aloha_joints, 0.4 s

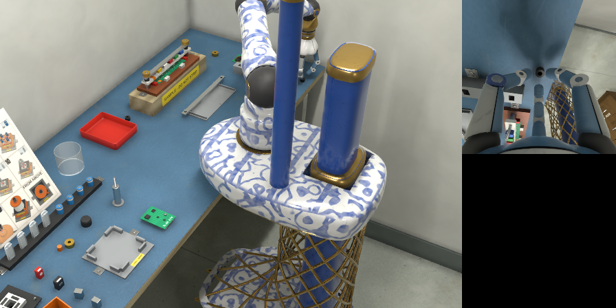R joints 50 74 -56 72 62 65 89, 178 -561 38, 1 1 -100, -94 34 0, 27, tips 0 -21 146, 19 11 147, -19 10 147. Torso joints 580. Base. Camera -530 1265 1275, 37 -67 -64, -87 -48 0
[0.868, 1.290, -0.969, 1.260, 1.077, 1.132, 1.557, 0.19, 0.000, -0.021, 0.146, 0.019, 0.011, 0.147, -0.019, 0.010, 0.147, 0.580, 0.000, 0.000, 0.000]

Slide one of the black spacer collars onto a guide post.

[0.882, 1.325, -0.944, 1.247, 1.093, 1.098, 1.554, 0.19, 0.000, -0.021, 0.146, 0.019, 0.011, 0.147, -0.019, 0.010, 0.147, 0.580, 0.000, 0.000, 0.000]
